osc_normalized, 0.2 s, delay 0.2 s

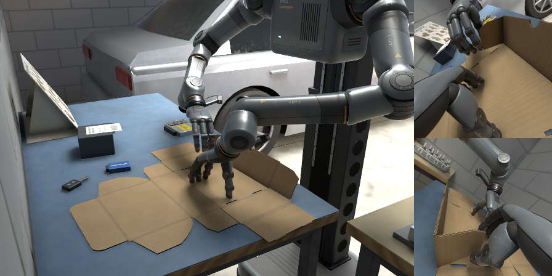R 447 -26 865, 14 36 -92, 37 84 39, 48, tips 17 14 124, 26 79 125, 6 79 125, -15 79 121. L 505 111 817, 2 -2 -100, -11 99 -2, 96, tips 17 9 122, 29 -106 123, 6 -107 125, -18 -107 121. Base. Camera 975 833 1306, -49 -79 -38, -85 53 -1

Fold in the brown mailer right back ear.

[0.056, -0.041, 0.188, 0.012, -0.018, -0.080, 0.00, 0.000, 0.000, 0.000, 0.000, 0.000, 0.000, 0.000, 0.000, 0.000, 0.000, 0.000, 0.000, 0.000, 0.000, 0.000, 0.000, 0.000, 0.000, -1.00, 0.000, 0.000, 0.000, 0.000, 0.000, 0.000, 0.000, 0.000, 0.000, 0.000, 0.000, 0.000, 0.000, 0.000, 0.000]
